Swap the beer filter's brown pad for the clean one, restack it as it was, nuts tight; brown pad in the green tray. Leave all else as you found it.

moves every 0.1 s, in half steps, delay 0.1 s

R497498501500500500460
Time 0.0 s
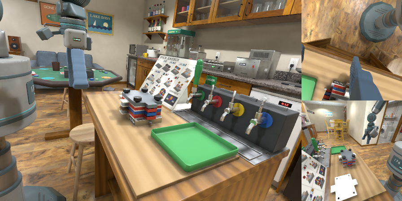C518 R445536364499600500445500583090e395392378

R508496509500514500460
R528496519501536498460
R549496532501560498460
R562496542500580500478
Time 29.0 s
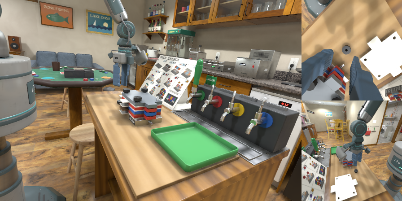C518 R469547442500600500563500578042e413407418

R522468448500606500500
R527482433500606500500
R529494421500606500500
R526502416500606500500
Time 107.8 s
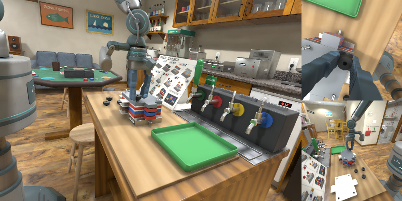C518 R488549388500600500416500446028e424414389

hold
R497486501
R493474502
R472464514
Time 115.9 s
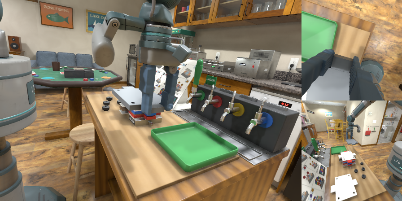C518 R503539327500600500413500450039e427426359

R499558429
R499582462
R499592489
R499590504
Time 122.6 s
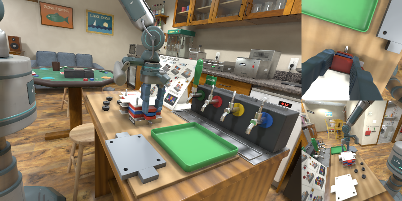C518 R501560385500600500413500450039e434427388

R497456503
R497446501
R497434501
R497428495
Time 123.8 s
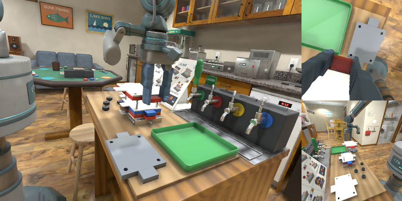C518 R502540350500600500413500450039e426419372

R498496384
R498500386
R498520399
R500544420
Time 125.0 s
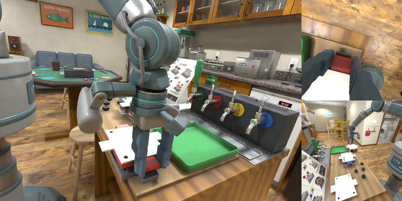C518 R503567316500600500413500450039e433445350

hold
hold
R495504503
R495512503
R496516501
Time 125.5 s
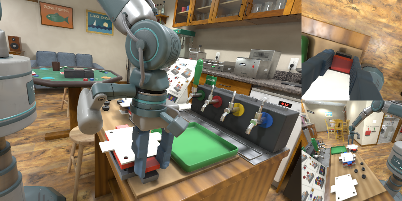C518 R502568317500600500413500450039e434446350

R496512501
R496506501
R497502501500500500512
hold
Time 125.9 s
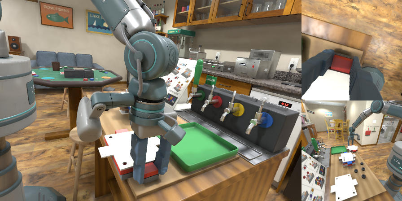C518 R502571317500600500413500450039e434448349

hold
hold
hold
hold
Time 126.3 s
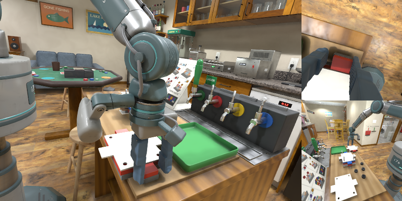C518 R502571317500600500413500450051e434448349

R494494500
R490488497
R492472498
R496452499
R497418501
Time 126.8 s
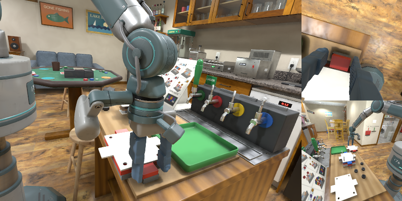C518 R501569316500600500413500450051e433446349

R496392505
R496382520
R495392542
R496432580
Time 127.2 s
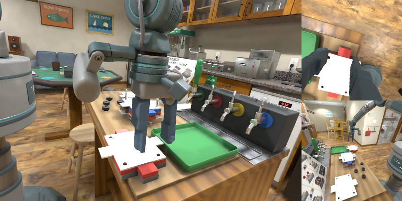C518 R501549318500600499413500450051e428433353

R497472612
R498494629
R496496629
R494498628
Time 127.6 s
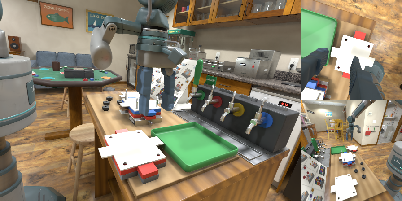C518 R501540339500600499413500450051e426422365

R494498628
R496498629
R496502627
R495528610
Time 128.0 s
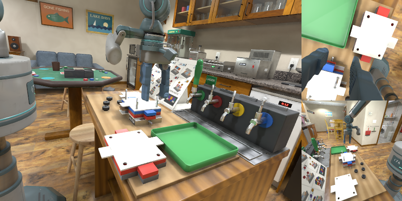C518 R501540367500600499413499450051e426417379

R495558584
R497568545
R497556516503500499500
R497528501
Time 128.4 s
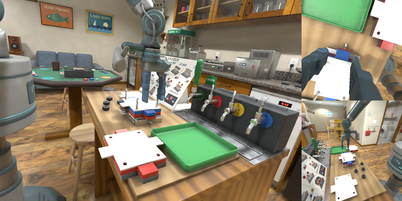C518 R500552385500600499413499450051e431423388

R496508499
hold
hold
R498512499
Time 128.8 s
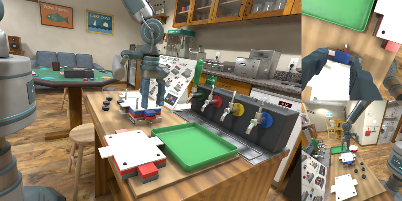C518 R500555385500600500413500450051e432423388

R500528500
R500536500
R497534501
R499522502
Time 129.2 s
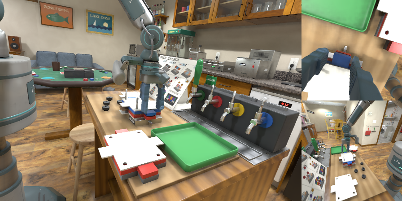C518 R501560385500600500413500450051e434427388

R501510504
R503500503
R499498502
hold
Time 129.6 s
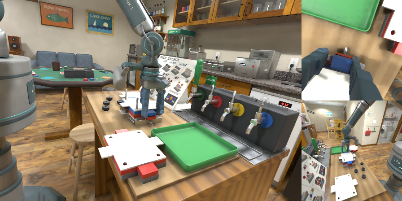C518 R501564386500600500413500450051e436430388

R496498499500500500460
R498496499500500500460
R497496501500500500460
hold
R497498501500500500461
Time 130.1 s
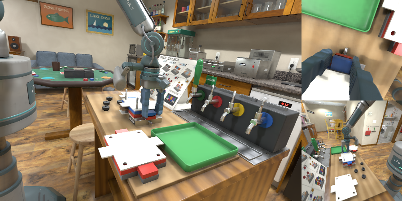C518 R501564386500600500413500450039e436430388

hold
hold
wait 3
R497484501
R497470503
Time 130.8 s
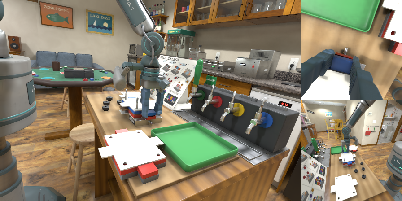C518 R501564386500600500413500450039e436430388

R496454505
R495446503
R495440503
R496438501
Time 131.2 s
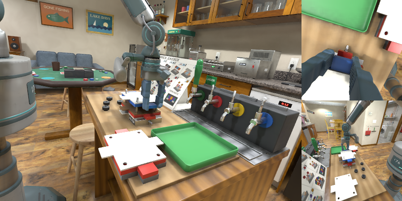C518 R501555386501600499413500450039e433425388

R495428494
R498422480
R500444439
R500474399
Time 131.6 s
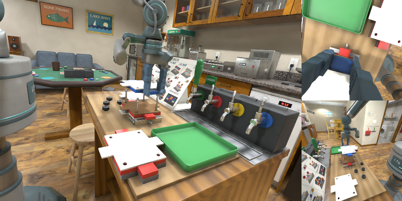C518 R501541383500600499413500450039e427417388

R500494379
R498496378
R497496382
R499494380
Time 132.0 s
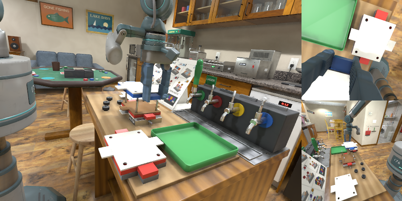C518 R502540357500600500413500450039e426418375

R499494380
R497498380
R499502382
R498514391
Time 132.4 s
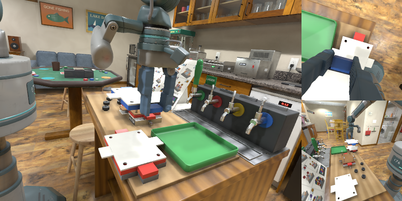C518 R502540328500600500413500450039e427426359

R498544424
R497574461
R497584489
R498576499
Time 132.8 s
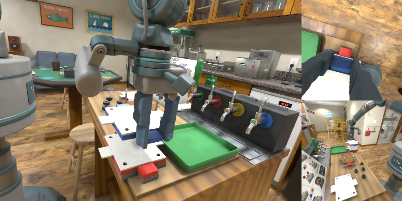C518 R502554317500600500413500451039e430437351

R497552503
R497528503
R497508503
hold
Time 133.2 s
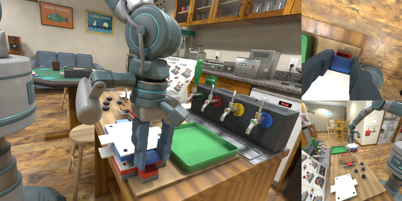C518 R502563317500600499413500450039e432442351

R497496501
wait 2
R496504501
R496512501
R496514499
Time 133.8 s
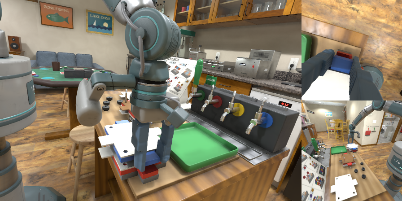C518 R502564317500600499413500450039e432442350

R498510499
R497506501
R495504503502498501512
hold
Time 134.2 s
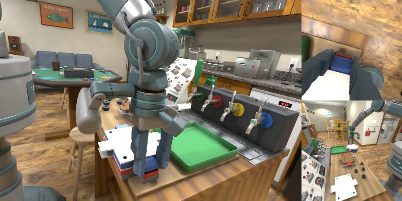C518 R502567316500600499413500451039e433445350

R496498501500500500500
hold
hold
hold
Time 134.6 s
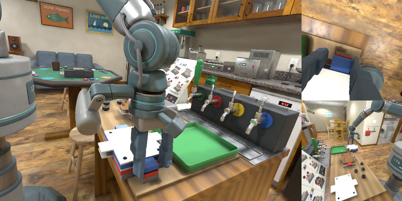C518 R502567317500600500413500450051e433445350

R494492498
R492486498
R492472498500502500500
R496454501500506500500
R496418505501518498500
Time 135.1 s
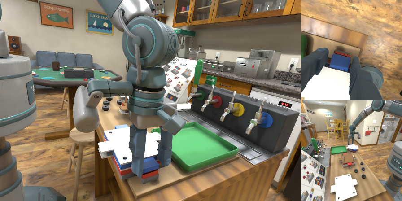C518 R501565316500600500413500451051e432443350

R491394514500534500500
R480394544500548500500
R469418580502554501500
R460454609502552501500
